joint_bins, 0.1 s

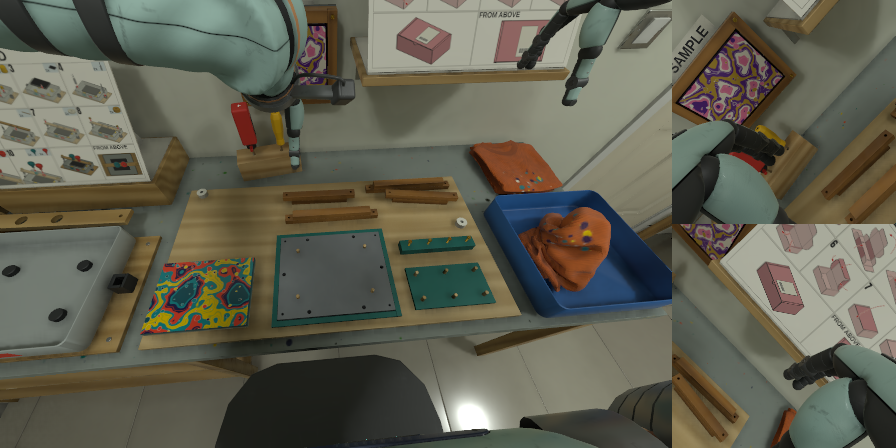R joints 90 96 -47 116 125 -104 78, 445 -309 423, 0 0 -100, 100 0 0, 81, tips 13 -10 103, 18 89 104, 3 90 105. L joints 121 49 -88 113 107 -92 120, 466 29 326, 0 0 -100, -100 0 0, 81, tips 13 10 103, 18 -89 104, 3 -90 105. Torso joints 257. Base. Camera 127 -6 573, 57 -6 -82, -8 -100 1

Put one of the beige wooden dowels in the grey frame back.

122 127 128 130 121 136 123 218 128 133 128 128 123 128 128 124 128 123 137 129 136 122 132 123 255 128 128 128 128 128 128 128 128 128 128 128 128 128
